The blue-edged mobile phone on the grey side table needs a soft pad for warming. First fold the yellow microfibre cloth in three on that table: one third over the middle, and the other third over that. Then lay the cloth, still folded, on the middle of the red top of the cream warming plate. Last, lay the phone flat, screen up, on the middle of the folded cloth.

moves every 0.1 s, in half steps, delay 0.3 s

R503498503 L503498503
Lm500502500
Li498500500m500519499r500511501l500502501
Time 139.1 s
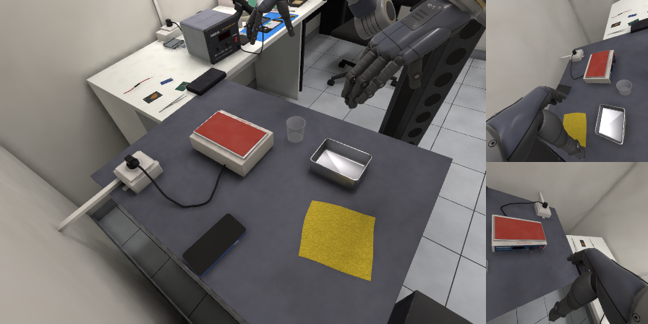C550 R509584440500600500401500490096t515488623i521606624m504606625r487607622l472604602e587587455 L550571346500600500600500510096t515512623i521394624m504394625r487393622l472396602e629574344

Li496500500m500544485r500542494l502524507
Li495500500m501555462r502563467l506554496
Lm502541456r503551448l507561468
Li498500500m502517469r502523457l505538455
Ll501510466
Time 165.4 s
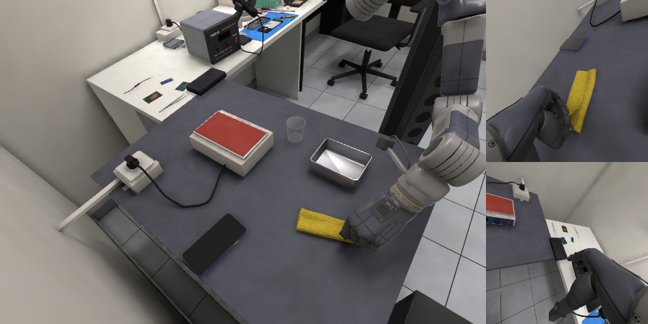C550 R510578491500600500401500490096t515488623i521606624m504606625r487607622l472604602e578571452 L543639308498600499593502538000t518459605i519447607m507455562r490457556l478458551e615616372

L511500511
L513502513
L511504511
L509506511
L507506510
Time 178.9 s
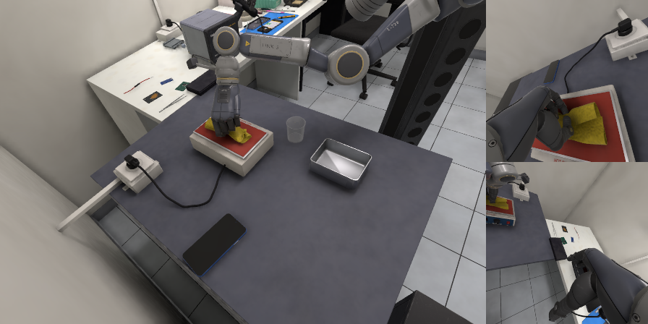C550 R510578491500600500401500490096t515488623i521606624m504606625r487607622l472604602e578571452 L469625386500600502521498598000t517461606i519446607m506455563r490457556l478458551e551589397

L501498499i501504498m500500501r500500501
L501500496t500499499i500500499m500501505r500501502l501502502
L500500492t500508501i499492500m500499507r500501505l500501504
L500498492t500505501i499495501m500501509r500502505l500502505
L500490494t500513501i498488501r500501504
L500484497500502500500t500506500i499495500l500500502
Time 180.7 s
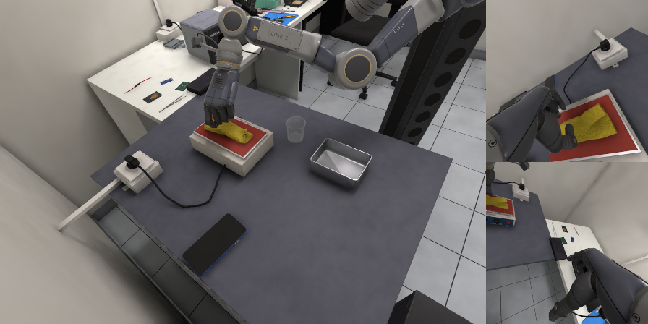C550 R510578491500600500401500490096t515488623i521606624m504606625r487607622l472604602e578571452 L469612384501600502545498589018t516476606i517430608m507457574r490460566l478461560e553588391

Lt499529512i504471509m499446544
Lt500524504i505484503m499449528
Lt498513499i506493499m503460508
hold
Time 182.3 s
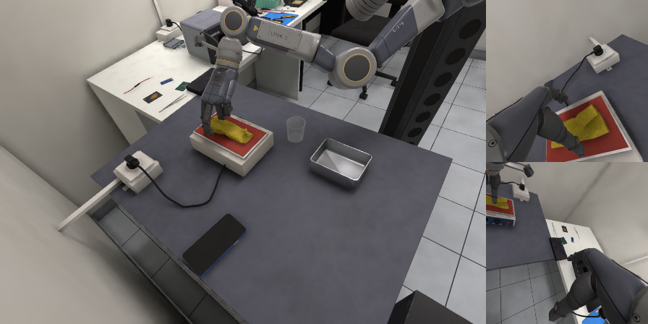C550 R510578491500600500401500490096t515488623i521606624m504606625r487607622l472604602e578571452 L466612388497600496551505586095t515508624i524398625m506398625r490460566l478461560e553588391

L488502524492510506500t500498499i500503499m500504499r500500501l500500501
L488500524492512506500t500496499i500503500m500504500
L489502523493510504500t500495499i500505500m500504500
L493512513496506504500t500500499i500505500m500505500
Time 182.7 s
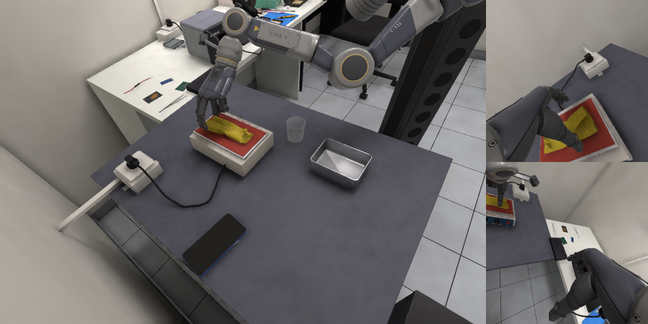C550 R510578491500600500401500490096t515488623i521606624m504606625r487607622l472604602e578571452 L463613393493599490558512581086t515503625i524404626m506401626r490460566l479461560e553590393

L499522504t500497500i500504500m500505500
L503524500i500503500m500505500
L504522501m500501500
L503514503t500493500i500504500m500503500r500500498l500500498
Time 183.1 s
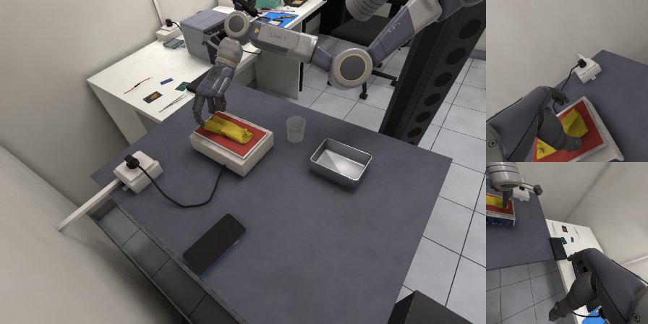C550 R510578491500600500401500490096t515488623i521606624m504606625r487607622l472604602e578571452 L460615396489598487562518576075t515498625i524409625m506407625r490460566l479461560e553591395

Lt500497500i500505500m500505500r501500500l501500500
L503502503501500499500t500497500i500505500r500500501l501500500
L504502504t500497500i500505500m500505500r500500501l500500501
L506502506i500504500m500505500
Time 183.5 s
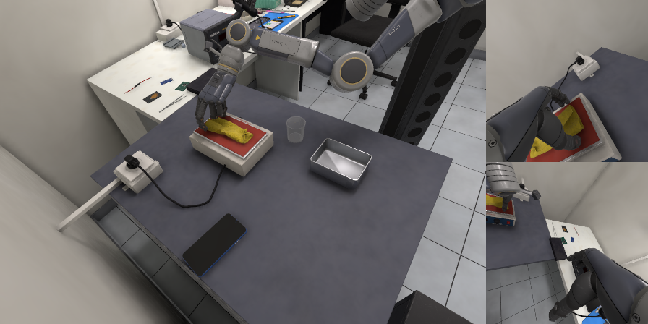C550 R510578491500600500401500490096t515488623i521606624m504606625r487607622l472604602e578571452 L460619396489598487562518576067t515493625i524413625m506411625r490460565l479461559e555593395

L506502506501500499500t500497500i500505500m500505500
L506502506t500497500i500504500m500505500
L506502506t500496500i500505500m500505500
L507502507t500496500i500504500m500505500
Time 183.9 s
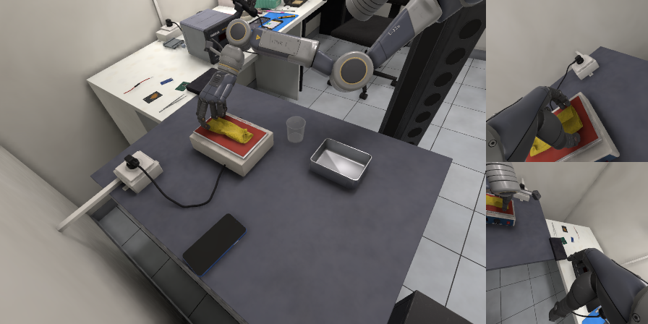C550 R510578491500600500401500490096t515488623i521606624m504606625r487607622l472604602e578571452 L461620397489599488562516576056t515489625i523419625m506417625r490460566l479461560e555593395

L507502507497500500500t500496500i500505500m500505500
L507500507496500501500t500496500i500504500m500505500
L507500507496500504500t500496500i500505500m500505500
L506500506496500504500t500496500i500504500m500505500
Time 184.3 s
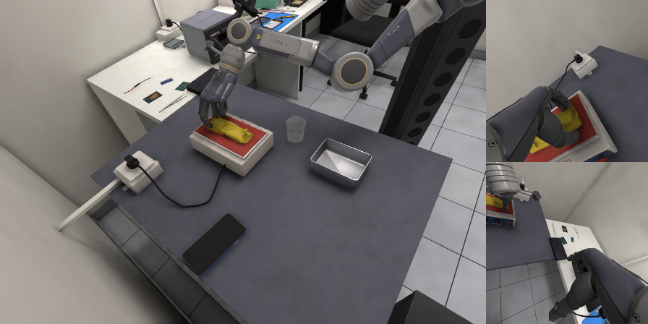C550 R510578491500600500401500490096t515488623i521606624m504606625r487607622l472604602e578571452 L462620398490599488563516576045t515484625i523424625m506424625r490460566l479461560e555594395

L506500506494500503500t500496500i500505500m500505500
L507502507494500503500t500496500m500504500
L507502507496500504500t500495500i500503500m500503500
L504502504496500504500t500496500
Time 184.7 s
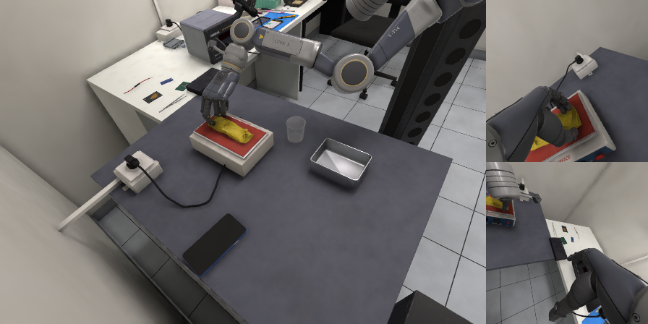C550 R510578491500600500401500490096t515488623i521606624m504606625r487607622l472604602e578571452 L463620399488598485562519576034t515479624i523430625m506430625r490460566l479461560e556595395

Lt500497499i500503499m500503499l500500499
Lt500492498i500505499m500505498r500500497l500500498
Lt501490498i499507499m500506498l501500497
Lr500500497
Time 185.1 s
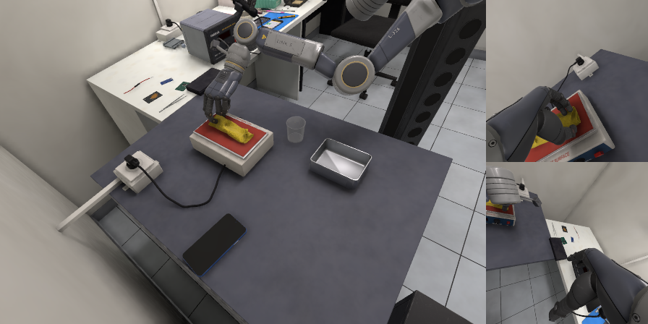C550 R510578491500600500401500490096t515488623i521606624m504606625r487607622l472604602e578571452 L463620400485597482562523575025t515474624i523434625m506433625r490460566l479461560e556596396

Lt500496499r500500497l501499497
Lt499500500i500501500m500502500r500500497
Lt499502501i501500500m500501501r500500497l500500498
Lt500503501m500500501r500499498l500500498
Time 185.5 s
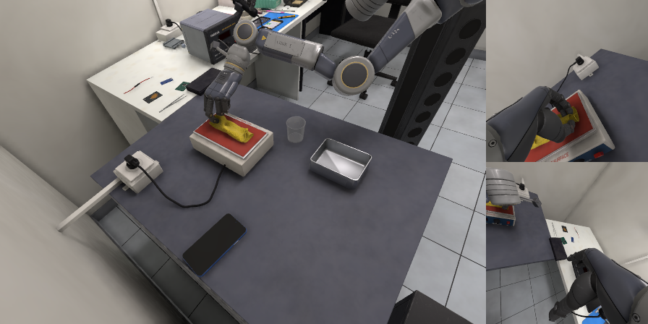C550 R510578491500600500401500490096t515488623i521606624m504606625r487607622l472604602e578571452 L463621400485597482562523575010t516465622i523441624m506439623r490460563l479461557e557596396

Lt500503501l500499499
Li500500501r499499501l500500501
Lt500502501i500499501
L503498503501500499500r500500502
L503498503506500494500t500503501i500497500m500497501r500500502l500500502
L503498503511500491500t500504500i500495500m500495501r500501503l501501503
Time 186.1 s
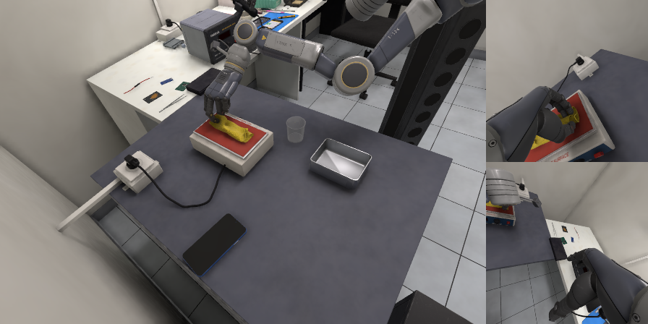C550 R510578491500600500401500490096t515488623i521606624m504606625r487607622l472604602e578571452 L463620400485597482562523575012t515468623i523441625m506440624r490459560l479460555e557596396

L504498504513500490500t500509500i500489500m500489500r500501503
L507498504511500491500t500504500i500495500m500495500r500501503l500501502
L506496506510500493500t500508500i500491500m500492500r500500502l500500502
L506492506507500493500t500504500i500496500m500496500
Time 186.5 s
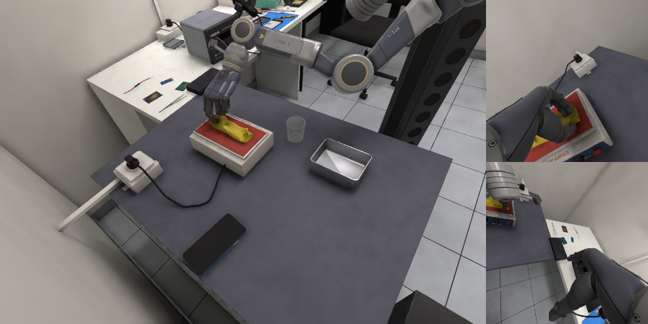C550 R510578491500600500401500490096t515488623i521606624m504606625r487607622l472604602e578571452 L464620400490599488563516576020t515471624i523437625m506436625r490460563l479461557e556595396

L504486504506500494500t500505500i500495500m500495500
L503480500506500497500
L501472499504500496500e489478494
L500462500504500496500
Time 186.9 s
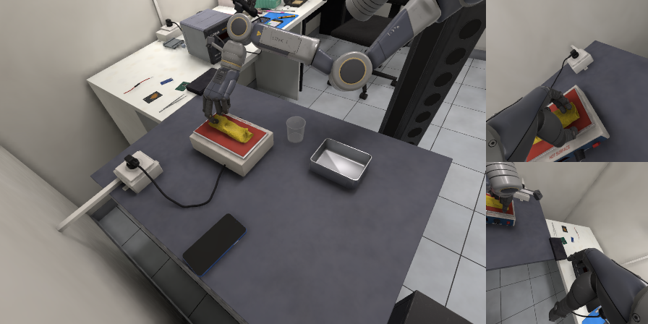C550 R510578491500600500401500490096t515488623i521606624m504606625r487607622l472604602e578571452 L465619402496600495563507577036t515479624i523427625m506427625r490460566l479461559e554594396

L501456501504500496500
L503456503503500497500
L501472501
hold
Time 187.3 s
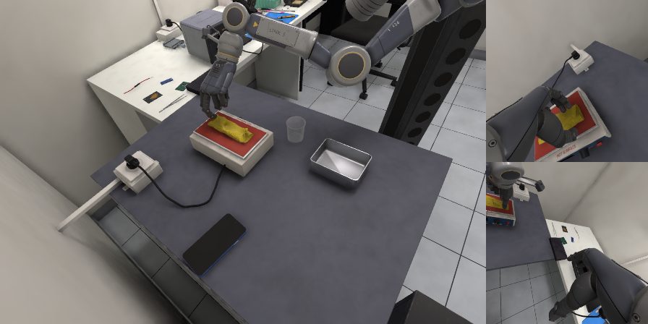C550 R510578491500600500401500490096t515488623i521606624m504606625r487607622l472604602e578571452 L465613401499600499564502577040t515481624i524426625m506426625r490460566l479461560e552589396

hold
L503498497
L505498474m500501500
L508500446500502500500m500500501
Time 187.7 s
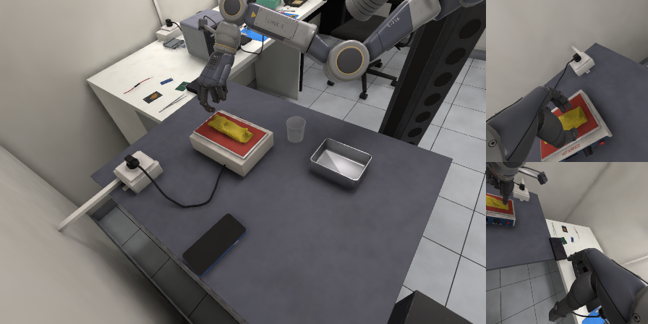C550 R510578491500600500401500490096t515488623i521606624m504606625r487607622l472604602e578571452 L465608402500600499563500577040t515481624i524426625m506426625r490460566l479461560e550586396

L508500424501504501500t500495500i500502500m500502500l500500499
L509500408500504503500t500497500i500503500m500502500l501500500
L509500399499504501500t500497500i500502500
L509498399499504501500i500502500m500502500e521496453
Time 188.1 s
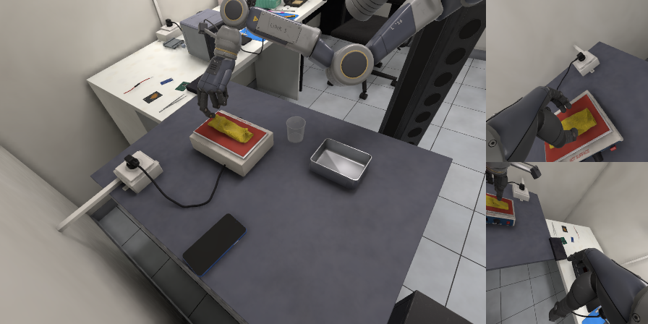C550 R510578491500600500401500490096t515488623i521606624m504606625r487607622l472604602e578571452 L465608393500600500564500577040t515481624i524426625m506426626r490460566l479461560e552587393

L509498399497504503500t500497500e522494454
L510498398497504503500t500499500i500502500m500502500e521496462
L509502399499504501500t500497500i500502500m500502500e517492466
L509504399499504501500t500499500m500502500e515488467
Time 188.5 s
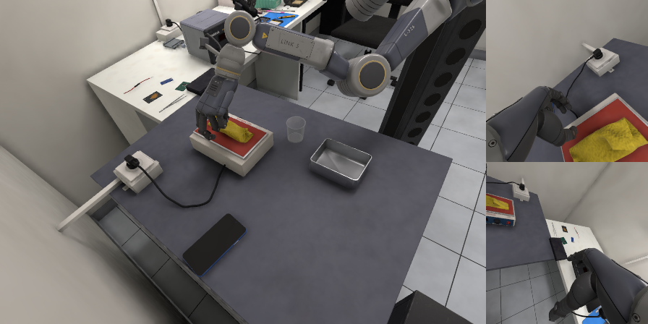C550 R510578491500600500401500490096t515488623i521606624m504606625r487607622l472604602e578571452 L467609371499600499567502575033t515477624i523429625m506428625r490460566l479461559e557588383

L509516402499504501500t500497500i500502500
L509528405497504503500t500501500i501500500
L509542411t500496499i500502499m500502499
L509554419499504501500t499500500i500501500m500501500
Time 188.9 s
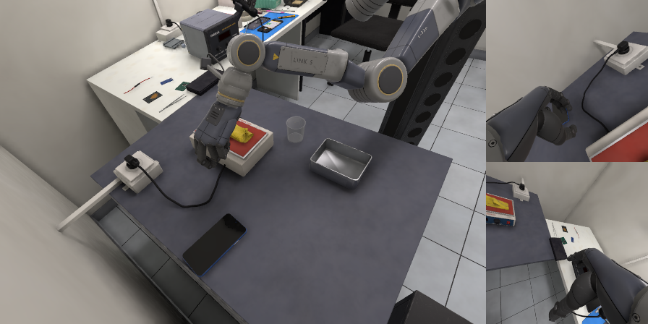C550 R510578491500600500401500490096t515488623i521606624m504606625r487607622l472604602e578571452 L468610347498600498569503572029t515475624i523431625m506431625r490460566l479461559e561587374

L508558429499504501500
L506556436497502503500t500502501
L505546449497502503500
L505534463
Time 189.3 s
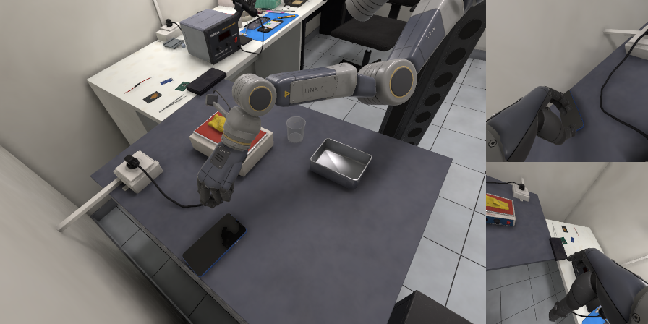C550 R510578491500600500401500490096t515488623i521606624m504606625r487607622l472604602e578571452 L470621328497600498571504570026t515473624i524432625m506432625r490460566l479461559e564586370

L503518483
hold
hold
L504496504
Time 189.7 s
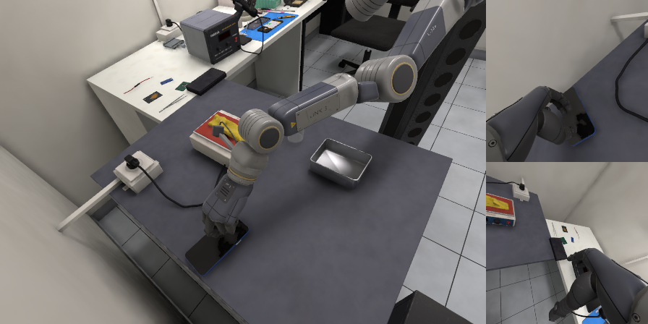C550 R510578491500600500401500490096t515488623i521606624m504606625r487607622l472604602e578571452 L470631317496600497572505569027t515475625i524432625m506432625r490460566l479461559e563583370

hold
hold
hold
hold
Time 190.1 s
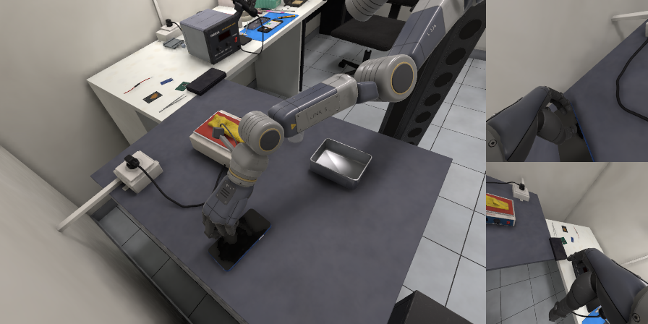C550 R510578491500600500401500490096t515488623i521606624m504606625r487607622l472604602e578571452 L470631317496600497572505569027t515475625i524432625m506432625r490460566l479461559e563583370

hold
L503496503
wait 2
L526500505501500499500
L550502507503500497500
L559508505503500497500
L554510505503500497500
L537518505e527522493
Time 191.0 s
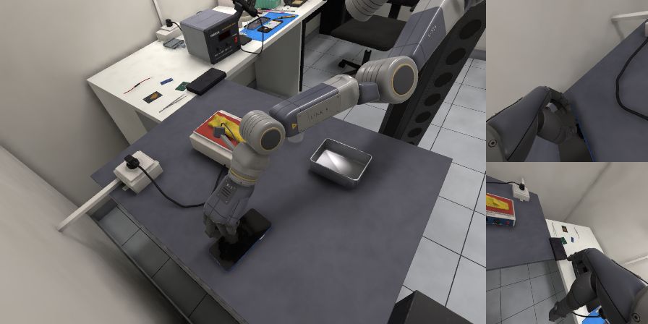C550 R510578491500600500401500490096t515488623i521606624m504606625r487607622l472604602e578571452 L472631317496600497572505569027t515475625i524432625m506432625r490460566l479461559e565585369

L520522505503500497500
L510522504
L506518503
L510508501500504500500
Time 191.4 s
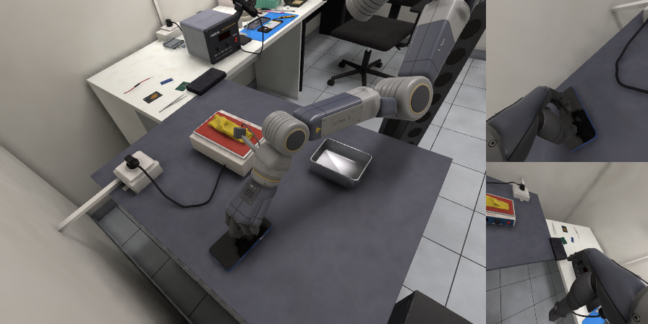C550 R510578491500600500401500490096t515488623i521606624m504606625r487607622l472604602e578571452 L483634318498600499572502569027t515475625i524432625m506432625r490460566l479461559e575595367

L518506501499508499500
L525506500499512499500t499501500
L534506500500516500500
L544504498500522500500t498503500
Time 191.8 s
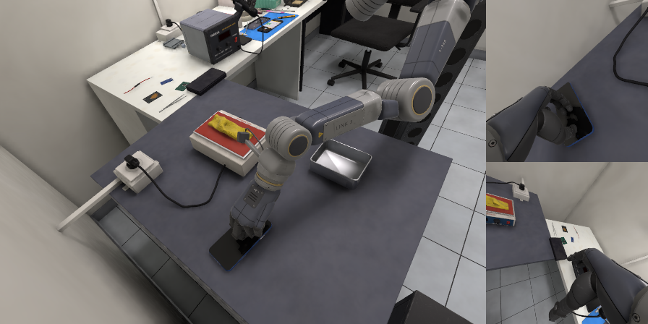C550 R510578491500600500401500490096t515488623i521606624m504606625r487607622l472604602e578571452 L484637318499600500573501568026t516473624i524432625m506432625r490460566l479461559e576596367

L548504499500526500500t497504500
L549504498500528500500t497505500
L551504499501528499500t499502500
L551504499501528499500
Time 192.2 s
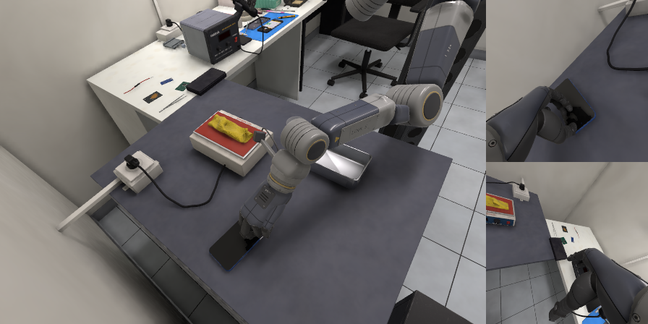C550 R510578491500600500401500490096t515488623i521606624m504606625r487607622l472604602e578571452 L491637317499600499581502559024t517472624i524432625m506432625r490460566l479461559e583600366

L549504498501528499500t501499500
L548504497500528497500
L544502498499526499500
L535496498500520500500
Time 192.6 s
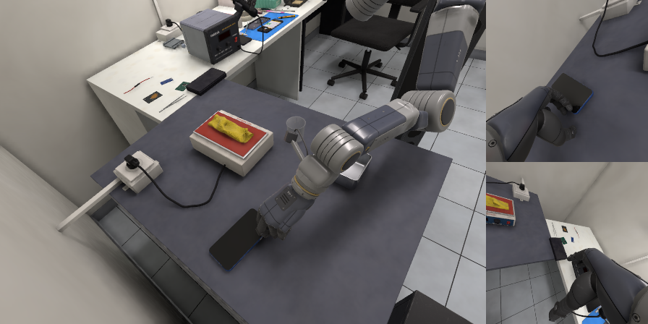C550 R510578491500600500401500490096t515488623i521606624m504606625r487607622l472604602e578571452 L501637317498600499591502541029t514476624i524431625m506432625r490460566l479461559e591604365

L528496500500516500500
L518496501500512500500
L513498501500506500500
hold
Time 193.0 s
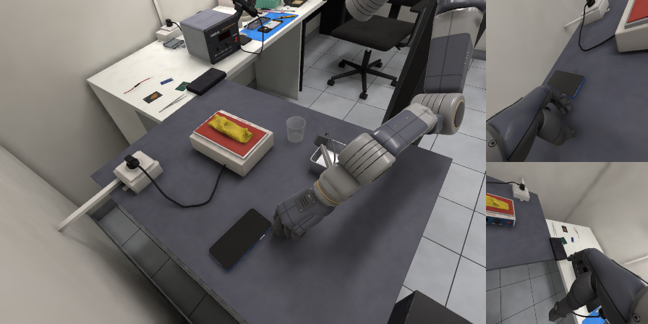C550 R510578491500600500401500490096t515488623i521606624m504606625r487607622l472604602e578571452 L510638316499600500597501523028t515475624i524432625m506432625r490460566l479461559e597606365

L504498501500502500500
hold
hold
L490478502493510501500t500501500i500498500m500498500
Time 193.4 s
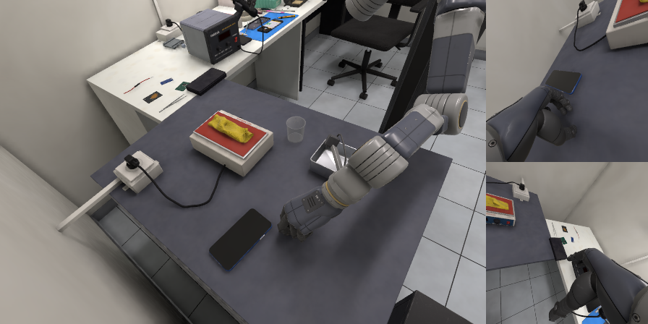C550 R510578491500600500401500490096t515488623i521606624m504606625r487607622l472604602e578571452 L513638315499600499598501517028t515475624i524432625m506432625r490460566l479461559e598606364

L477458503484520504500t500505500i500495500m500495500
L469458503479528507500i500495500m500495500e488478483
L462470502477534509500i500496500m500496500
L459484502476536507500t500505500i500495500m500495500
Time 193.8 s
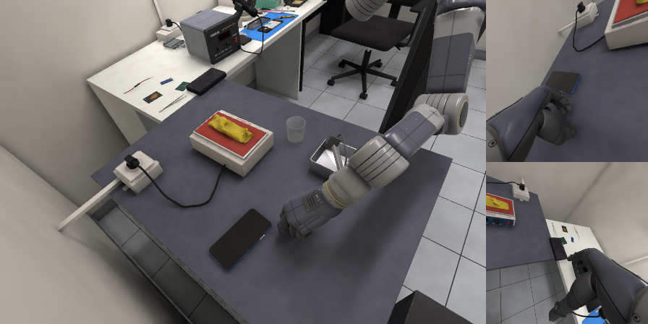C550 R510578491500600500401500490096t515488623i521606624m504606625r487607622l472604602e578571452 L512636315498600498599502513028t515475624i524432625m506432625r490460566l479461559e598606364

L456494502475538509500
L456500502475536509500t500507500i500494500m500494500
L456502502476536510500t500503500i500497500m500497500
L458504500476536510500t500507500i500493500m500494500
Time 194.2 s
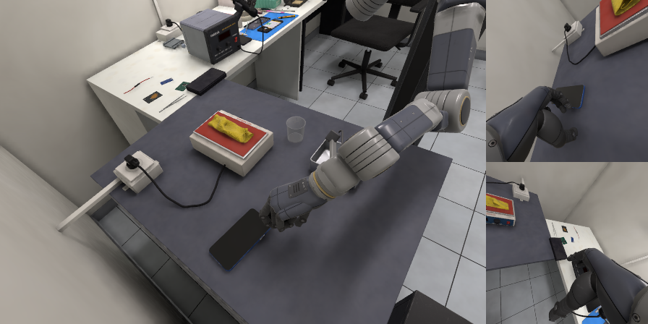C550 R510578491500600500401500490096t515488623i521606624m504606625r487607622l472604602e578571452 L503630315490598482599508488039t515480624i524426625m506426625r490460566l479461559e594601361

L456504499475536509500t500503500i500497500m500497500
L456504499475536509500t500508500i500492500m500493500
L458504500473536510500t500503500i500497500m500497500
L460504500475536509500t500507500i500493500m500493500
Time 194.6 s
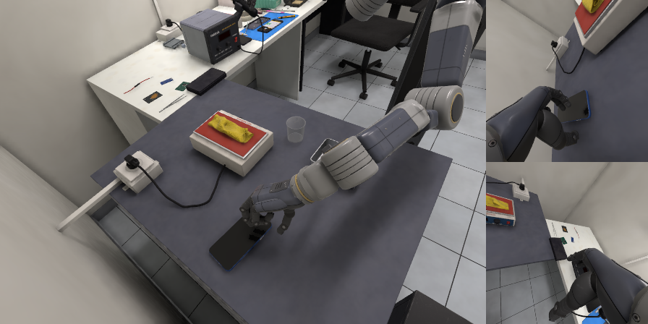C550 R510578491500600500401500490096t515488623i521606624m504606625r487607622l472604602e578571452 L493630314477592469591509459051t515486624i524420625m506420625r490460566l479461559e589598360

L466504500479532507500i500495500
L479500502486518506500
L494498503m500498500
hold
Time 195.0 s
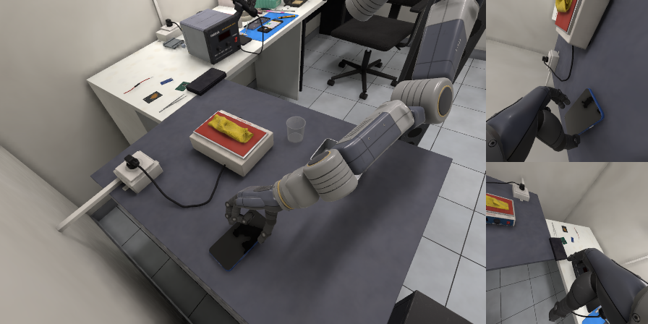C550 R510578491500600500401500490096t515488623i521606624m504606625r487607622l472604602e578571452 L482632313461583461575504434064t514493624i524413625m506414625r490460566l479461559e580592361

L504496501500500500500
hold
hold
hold
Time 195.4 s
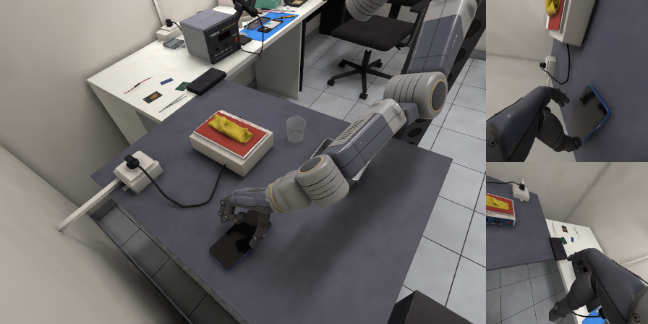C550 R510578491500600500401500490096t515488623i521606624m504606625r487607622l472604602e578571452 L479632313456580459570502428072t514496624i524409625m506409625r490460566l479461559e577589361

Lt501502500i499498500m500506499
Lt500507500i496493500m499523491
Lt500512500i493488499m499542470
Lt500513499i493488498m500538455
hold
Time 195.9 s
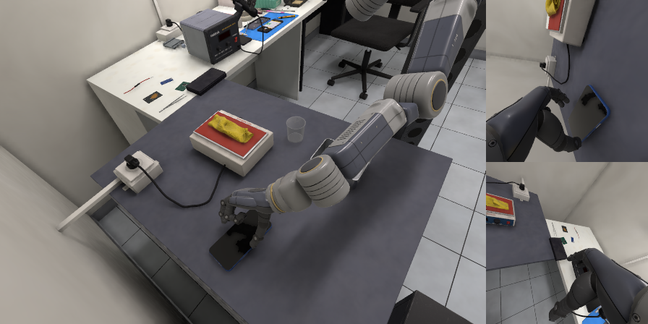C550 R510578491500600500401500490096t515488623i521606624m504606625r487607622l472604602e578571452 L479632313456580459570502428072t515498624i523408625m506413625r490460566l479461559e577589361

hold
Lm500502493
Lm500500495
hold
